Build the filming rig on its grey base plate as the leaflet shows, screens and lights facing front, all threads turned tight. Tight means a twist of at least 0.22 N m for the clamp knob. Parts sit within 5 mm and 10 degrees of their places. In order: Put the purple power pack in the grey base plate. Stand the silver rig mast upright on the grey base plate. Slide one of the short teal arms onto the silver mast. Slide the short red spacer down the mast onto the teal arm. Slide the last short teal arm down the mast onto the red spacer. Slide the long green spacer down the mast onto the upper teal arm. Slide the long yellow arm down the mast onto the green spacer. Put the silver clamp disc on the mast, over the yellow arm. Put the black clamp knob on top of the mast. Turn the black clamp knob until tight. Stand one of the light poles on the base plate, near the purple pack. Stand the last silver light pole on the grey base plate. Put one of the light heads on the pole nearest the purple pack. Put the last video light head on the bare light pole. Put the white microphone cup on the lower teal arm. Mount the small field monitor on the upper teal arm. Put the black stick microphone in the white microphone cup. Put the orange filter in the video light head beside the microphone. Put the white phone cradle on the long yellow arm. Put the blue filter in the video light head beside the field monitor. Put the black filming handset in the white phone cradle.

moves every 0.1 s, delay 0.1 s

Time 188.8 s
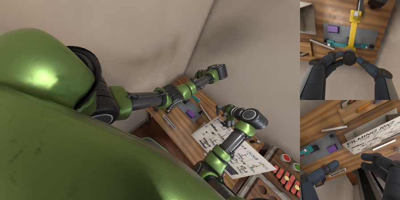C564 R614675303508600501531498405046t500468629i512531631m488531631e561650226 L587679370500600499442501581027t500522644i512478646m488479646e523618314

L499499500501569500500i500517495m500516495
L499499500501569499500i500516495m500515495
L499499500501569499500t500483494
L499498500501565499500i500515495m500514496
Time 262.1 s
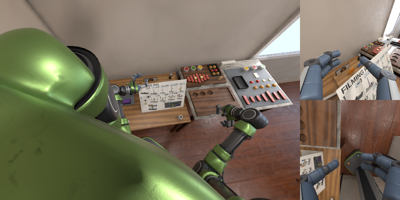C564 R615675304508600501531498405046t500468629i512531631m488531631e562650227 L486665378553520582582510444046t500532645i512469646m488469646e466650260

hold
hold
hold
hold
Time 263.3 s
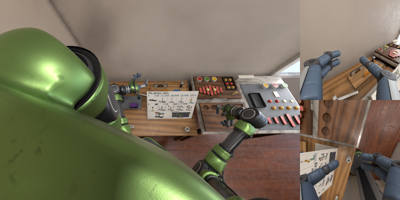C564 R614675304508600501531498405046t500468629i512531631m488531631e561650228 L485665379553520582582510444046t500532645i512469646m488469646e466650261

B520517529
B507506512
hold
hold
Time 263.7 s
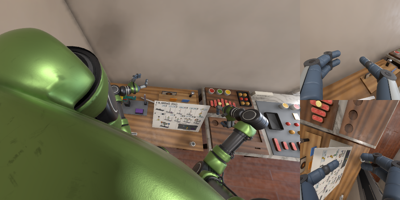C565 R614675301508600500532497405046t500468629i512531631m488531631e561650222 L486665376553520582582509444046t500532645i512469646m488469646e467649254

hold
hold
hold
hold
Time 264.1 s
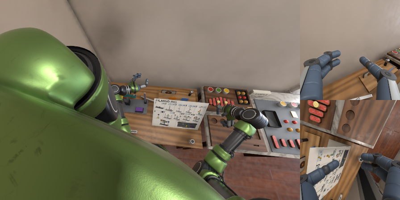C564 R615674305508600501531499405046t500468629i512531631m488531631e562650230 L486664380553519582582510444046t500532645i512469646m488469646e466650263

hold
hold
hold
hold
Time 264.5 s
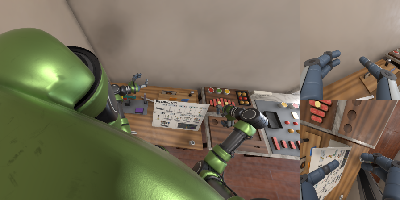C564 R615675303508600500531498405046t500468629i512531631m488531631e562650226 L486665378553520582582510444046t500532645i512469646m488469646e467650259

hold
hold
hold
hold
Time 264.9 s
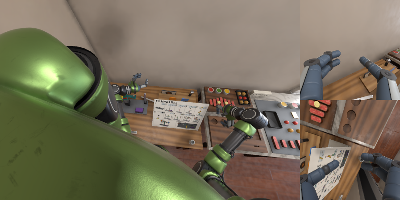C564 R615675304508600501531498405046t500468629i512531631m488531631e562650228 L486664379553520582582510444046t500532645i512469646m488469646e466650260

hold
L502500498498502503500
L505502500497505506500
L508506502495508509500
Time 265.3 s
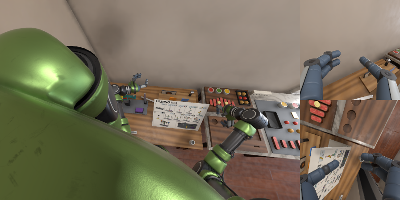C564 R615675304508600501531498405046t500468629i512531631m488531631e562650227 L486665378554520582582510444046t500532645i512469646m488469646e466650260

L510510502493510512500
L511516502492511514500
L513521501491512516500
L514526499491513517500
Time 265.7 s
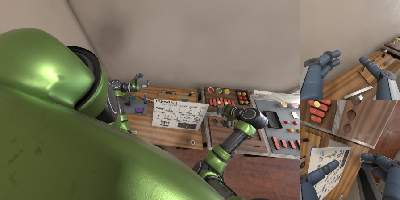C564 R615675304508600501531498405046t500468629i512531631m488531631e562650227 L489667379558531575575515436046t500532645i512469646m488469646e464651265

L515530498491514517500
L515532497492514517500
L515533498492514517500
L515533498493514517500
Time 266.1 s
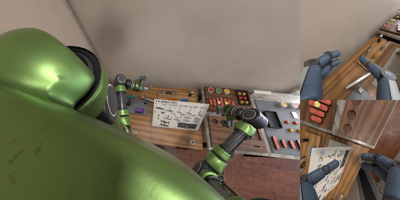C564 R615675304508600501531498405046t500468629i512531631m488531631e562650227 L495679379561552560558522422046t500532645i512469646m488469646e461652273

L515534498493514517500
L515534497493514517500
L515533497493514517500
L515533497494514517500
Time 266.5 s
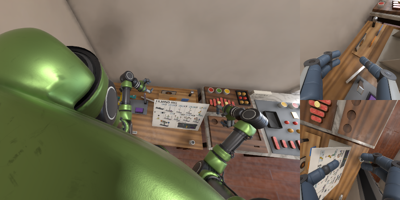C564 R615675304508600501531498405046t500468629i512531631m488531631e562650227 L500691378557569545539525412046t500532645i512469646m488469646e461652282

L516533497495515518500
L516533497495515518500
L516532498495515517500
L515532498496514517500
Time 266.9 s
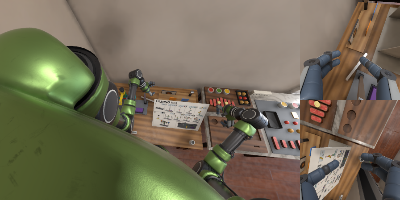C564 R615675304508600501531498405046t500468629i512531631m488531631e562650227 L506704377548582531518525405046t500532645i512469646m488469646e462651291

L515532497496515517500
L514533496497515518500
L513533495497515518500
L508534493498515517500
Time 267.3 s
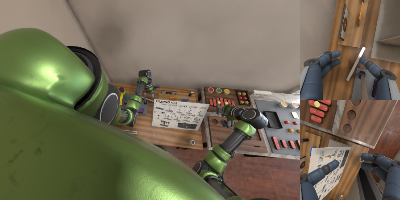C564 R615675303508600501531498405046t500468629i512531631m488531631e562650227 L510715376534592519496522403046t500532645i512469646m488469646e467649300

L503534491498515517500
L496534489498514516500
L491532487499513515500
L489527488499511513500
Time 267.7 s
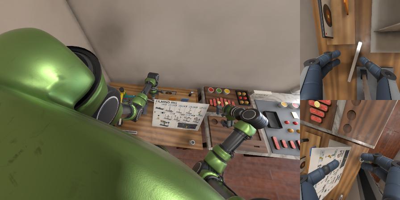C564 R615675303508600501531498405046t500468629i512531631m488531631e561650227 L512728373517598512474516405046t500532645i512469646m488469646e473647307

L490520490500509510500
L493512493500506506500
L496507495500503504500
hold
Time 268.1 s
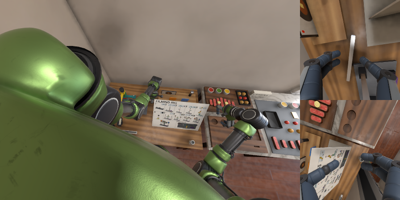C564 R615675303508600501531498405046t500468629i512531631m488531631e561650227 L508736370506599510462512408046t500532645i512469646m488469646e475646308

hold
hold
hold
hold
L500511499t500495500i500504500m500504500
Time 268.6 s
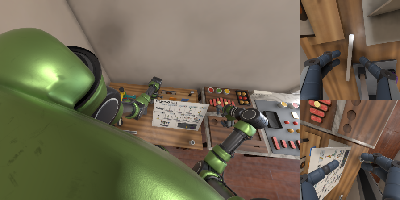C564 R615675303508600501531498405046t500468629i512531631m488531631e561650227 L508737369504599510461511409046t500532645i512469646m488469646e476646309

L502522500500499499500
L502528501i500504500
L502527502t500495500i500504500m500504500
L501522501t500495500i500504500m500504500
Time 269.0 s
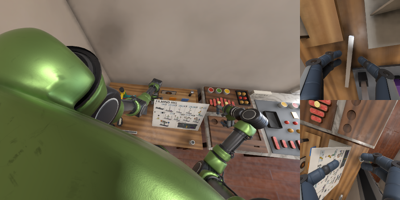C564 R615675303508600501531498405046t500468629i512531631m488531631e562650227 L509744370505599510462511408038t500528645i512473646m488472646e478644312

L501516500i500504500m500504500
L500510499t500495500i500504500m500504500
Lt500496500i500504500m500504500
L499502500t500495500i500504500m500504500
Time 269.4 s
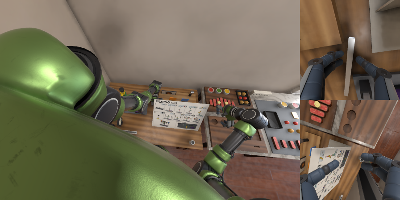C564 R615675303508600501531498405046t500468629i512531631m488531631e561650226 L509750370505599510462511408028t500522645i512477646m488477646e481641318

Lt500496500i500504500m500504500
Lt500496500i500504500m500504500
Lt500496500i500504500m500504500
Lt500496500i500504500m500504500
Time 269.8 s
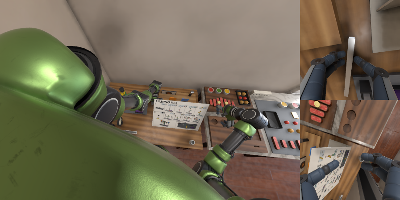C564 R615675304508600501531498405046t500468629i512531631m488531631e561650227 L509750370505599510462511408019t500517645i512482646m488481646e481640320

Lt500496500i500504500m500504500
Lt500496500i500504500m500504500
Lt500496500i500504500m500504500
Lt500501500i500499500m500499500
Lt500491496i500507497m500506497
Lt500482491i500514494m500514494
